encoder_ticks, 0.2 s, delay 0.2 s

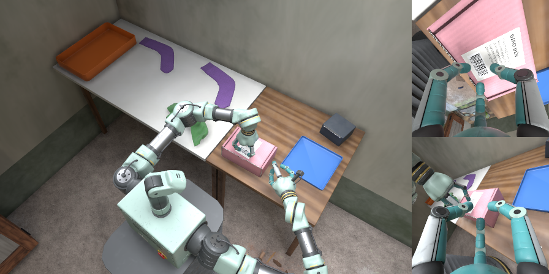R joints 63 77 -53 133 -110 33 -18, 482 -206 170, 66 70 -27, 14 -47 -87, 32, tips 0 -24 146, 21 12 147, -21 12 146. L joints 100 6 -79 78 -131 128 32, 513 -33 110, 4 0 -100, 100 8 4, 42, tips 0 29 147, 25 -15 147, -25 -15 147. Torso joints 191. Base. Camera -208 -428 1345, 43 38 -81, 64 -77 -2
2760,2929,1446,3559,792,2419,1838,32,0,-24,146,21,12,147,-21,12,146,3184,2112,1145,2937,559,3509,2415,42,0,29,147,25,-15,147,-25,-15,147,191,0,0,2048

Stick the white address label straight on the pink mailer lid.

2759,2929,1445,3558,792,2417,1838,32,0,-24,147,21,12,147,-21,12,146,3149,2126,1177,3051,529,3538,2495,42,0,29,147,25,-15,147,-25,-15,147,191,0,0,2048
